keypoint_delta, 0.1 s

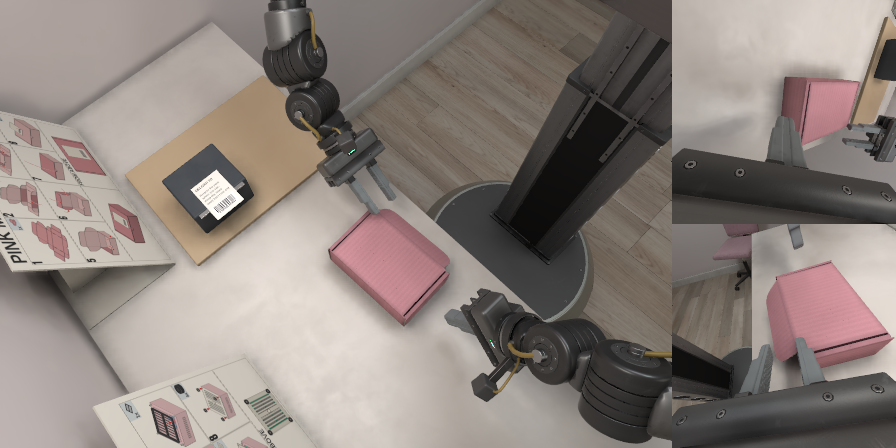R 23 794 389, 54 57 -62, -75 -1 -66, 30. L 133 785 173, -48 79 38, -47 -59 65, 0. Base. Camera 864, -7 91 40, 100 7 0

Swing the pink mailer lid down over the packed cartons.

R499510503496504501503506507 L499501508501502499502502499 B500500500
